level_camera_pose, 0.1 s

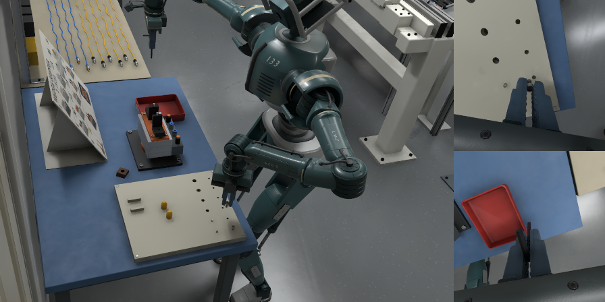R -143 940 1643, 0 100 0, -22 0 98, 5. L 151 1092 1050, 0 100 0, 99 0 -15, 8. Base. Camera 1155, 9 65 76, 99 -13 0
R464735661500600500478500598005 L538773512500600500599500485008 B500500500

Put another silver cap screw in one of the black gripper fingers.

R464735661500600500478500598000 L530765522500600500600500494000
